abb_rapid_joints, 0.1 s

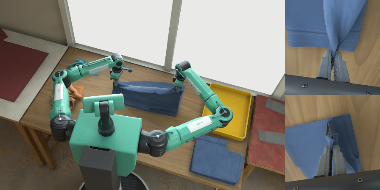R joints 88 58 -81 103 -88 99 -35, 569 -338 199, -5 1 -100, -98 18 5, 4. L joints 78 22 -80 82 85 -100 -41, 621 83 104, -16 3 -99, -97 18 16, 6. Torso joints 609. Base. Camera -662 -251 1780, 59 7 -81, 16 -99 3
T_ROB_R: MoveAbsJ [87.7,58.2,-80.9,102.6,-87.6,98.9,-35.2], vmax, fine, tool0;
T_ROB_R: g_MoveTo 3.8;
T_ROB_L: MoveAbsJ [77.7,22.2,-79.8,82.3,84.8,-99.9,-40.9], vmax, fine, tool0;
T_ROB_L: g_MoveTo 6.1;
Set_torso [609.1];
Set_base [0.0,0.0,0.0];

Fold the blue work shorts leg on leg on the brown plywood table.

T_ROB_R: MoveAbsJ [88.7,60.6,-79.7,108.3,-86.5,99.9,-31.7], vmax, fine, tool0;
T_ROB_R: g_MoveTo 0.0;
T_ROB_L: MoveAbsJ [77.8,23.9,-79.6,86.6,83.5,-99.1,-38.6], vmax, fine, tool0;
T_ROB_L: g_MoveTo 6.5;
Set_base [-0.1,0.1,0.0];
